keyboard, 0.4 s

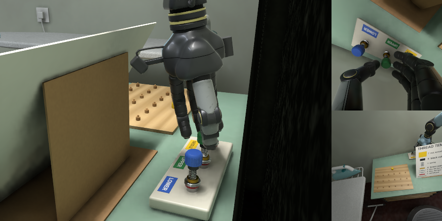R 74 221 524, 20 98 1, -12 1 99, 35, tips 0 -31 176, 30 27 178, 0 28 178, -30 27 178. Camera 1077, 1 34 94, 100 -2 0

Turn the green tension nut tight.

> s1 q29 x1
